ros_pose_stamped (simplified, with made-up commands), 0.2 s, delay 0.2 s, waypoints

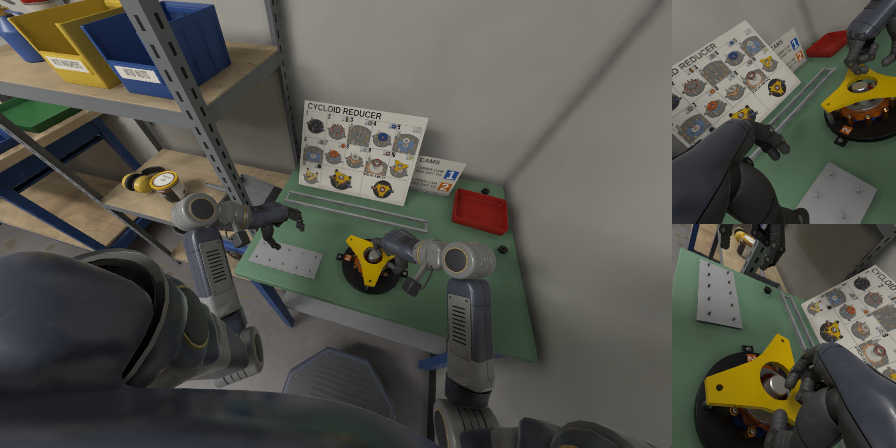R 409 -29 90, 5 13 -99, 58 81 13, 14, tips 18 27 107, 17 67 108, 6 44 74, -10 40 64, -21 39 59. L 389 238 127, 4 -25 -97, -86 48 -16, 64, tips 15 -7 124, 24 -86 126, 6 -86 125, -10 -40 66, -22 -39 60. Base. Head 16 54. Camera 103 21 643, 56 16 -81, 28 -96 0
right_pose: {position: {x: 0.4086, y: -0.0291, z: 0.0900}, orientation: {x: 0.303, y: 0.950, z: 0.068, w: 0.006}}
right_gripper: {position: 0.0139}
right_thumb: {thumb_x: 0.0177, thumb_y: 0.0267, thumb_z: 0.1066}
right_index: {index_x: 0.0172, index_y: 0.0675, index_z: 0.1081}
right_middle: {middle_x: 0.0065, middle_y: 0.0436, middle_z: 0.0741}
right_ring: {ring_x: -0.0100, ring_y: 0.0402, ring_z: 0.0645}
right_little: {little_x: -0.0213, little_y: 0.0390, little_z: 0.0590}
left_pose: {position: {x: 0.3888, y: 0.2379, z: 0.1269}, orientation: {x: 0.497, y: -0.858, z: 0.122, w: 0.045}}
left_gripper: {position: 0.0638}
left_thumb: {thumb_x: 0.0149, thumb_y: -0.0072, thumb_z: 0.1245}
left_index: {index_x: 0.0236, index_y: -0.0859, index_z: 0.1256}
left_middle: {middle_x: 0.0063, middle_y: -0.0863, middle_z: 0.1253}
left_ring: {ring_x: -0.0097, ring_y: -0.0402, ring_z: 0.0657}
left_little: {little_x: -0.0216, little_y: -0.0388, little_z: 0.0596}
base: {forward: 0.0000, left: 0.0000, turn_left: 0.000}
head: {pan: 0.279, tilt: 0.941}

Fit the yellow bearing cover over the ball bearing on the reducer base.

right_pose: {position: {x: 0.4086, y: -0.0289, z: 0.1021}, orientation: {x: 0.303, y: 0.950, z: 0.068, w: 0.005}}
right_gripper: {position: 0.0141}
right_thumb: {thumb_x: 0.0171, thumb_y: 0.0259, thumb_z: 0.1065}
right_index: {index_x: 0.0167, index_y: 0.0677, index_z: 0.1080}
right_middle: {middle_x: 0.0061, middle_y: 0.0437, middle_z: 0.0735}
right_ring: {ring_x: -0.0101, ring_y: 0.0403, ring_z: 0.0658}
right_little: {little_x: -0.0210, little_y: 0.0390, little_z: 0.0590}
left_pose: {position: {x: 0.3888, y: 0.2375, z: 0.1271}, orientation: {x: 0.497, y: -0.858, z: 0.121, w: 0.046}}
left_gripper: {position: 0.0648}
left_thumb: {thumb_x: 0.0149, thumb_y: -0.0066, thumb_z: 0.1245}
left_index: {index_x: 0.0236, index_y: -0.0860, index_z: 0.1257}
left_middle: {middle_x: 0.0063, middle_y: -0.0859, middle_z: 0.1253}
left_ring: {ring_x: -0.0098, ring_y: -0.0401, ring_z: 0.0655}
left_little: {little_x: -0.0214, little_y: -0.0388, little_z: 0.0595}
base: {forward: -0.0003, left: -0.0001, turn_left: 0.000}
